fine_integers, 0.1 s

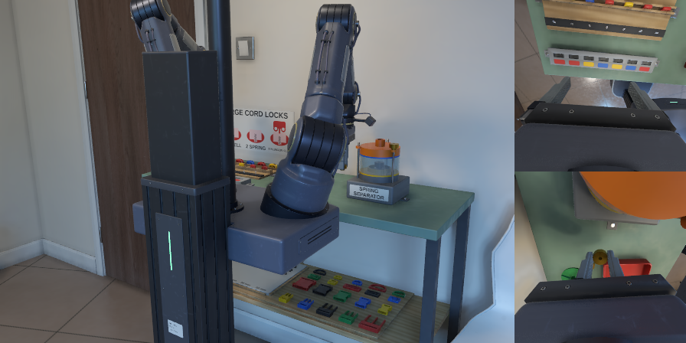R 481 -63 77, -1 0 -100, -99 -17 1, 26. L 332 416 197, 0 0 -100, 0 -100 0, 110. Base. Camera -914 -741 442, 78 57 -24, 58 -81 -2
48147,-6290,7691,23949,-20230,-34,2633,33155,41612,19679,31406,3,-30,11000,0,0,0

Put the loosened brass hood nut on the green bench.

48177,-6305,4625,22341,-22099,-61,1669,33167,41581,19686,31413,3,-18,11000,-6,-14,0
